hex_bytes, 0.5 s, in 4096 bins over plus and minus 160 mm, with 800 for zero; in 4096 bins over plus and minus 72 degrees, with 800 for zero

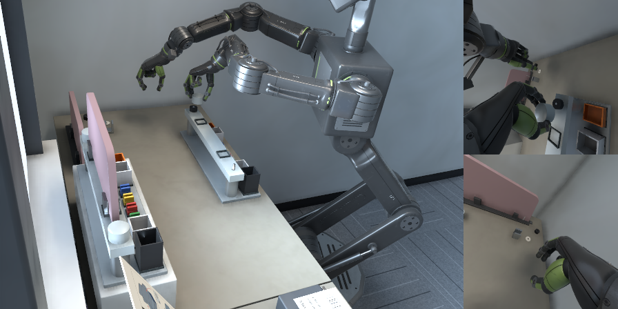R -229 716 1564, 0 100 0, -100 0 5, 38, tips 15 20 124, 24 74 125, 7 74 125, -10 41 66, -22 39 59. L -50 700 1489, -8 95 -29, 94 -2 -33, 34, tips 15 -22 124, 24 -70 125, 6 -71 125, -10 -43 56, -22 -41 51. Base. Camera 879, 5 53 85, 99 -10 0

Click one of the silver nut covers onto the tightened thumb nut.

80080080080080080099D8008008008008008008008008008008008008008008008FE7368EC817808848CDF800800800800800800800800800800800800800800800800800800
